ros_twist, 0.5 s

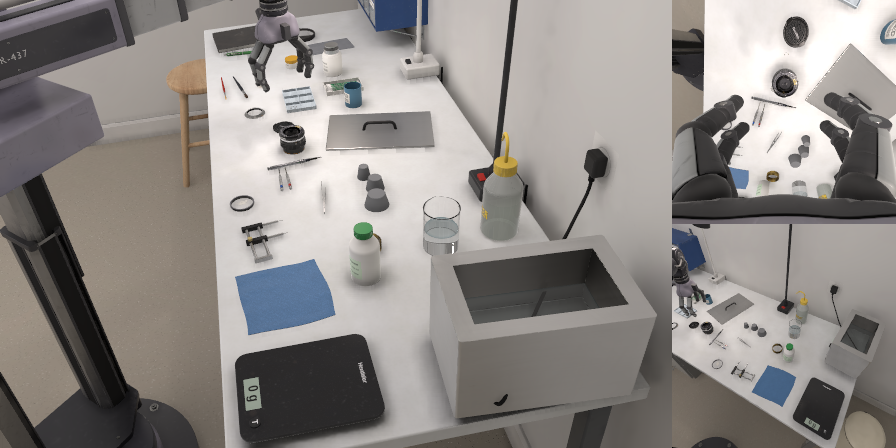R 231 648 193, 0 0 -100, 40 92 0, 90, tips 18 -53 147, 18 53 147, -18 53 147, -18 -53 147. Camera 1166 -395 854, -49 62 -62, 82 57 -7

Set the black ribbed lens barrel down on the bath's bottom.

twist: {linear: {x: -0.001, y: 0.000, z: -0.046}, angular: {x: 0.00, y: 0.00, z: 0.00}}
gripper: {position: 0.090}
thumb: {thumb_x: 0.000, thumb_y: 0.000, thumb_z: 0.000}
index: {index_x: 0.000, index_y: 0.000, index_z: 0.000}
middle: {middle_x: 0.000, middle_y: 0.000, middle_z: 0.000}
ring: {ring_x: 0.000, ring_y: 0.000, ring_z: 0.000}
